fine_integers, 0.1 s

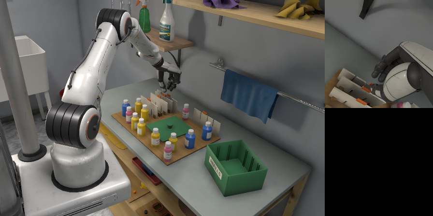R 666 514 138, 7 2 -100, 98 17 7, 14, tips 21 49 177, 33 84 178, 9 83 178, -14 57 94, -30 56 85. Base. Camera -40 -658 787, 44 75 -50, 88 -48 4
66594,51402,13848,19945,23744,971,1358,2099,4866,17673,3346,8362,17778,860,8346,17755,-1398,5721,9388,-3008,5561,8489,0,0,0

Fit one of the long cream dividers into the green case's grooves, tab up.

67239,50961,13520,19990,23593,990,1352,2137,4900,17637,3347,8381,17784,859,8364,17764,-1403,5721,9396,-3042,5562,8509,10,-21,-1
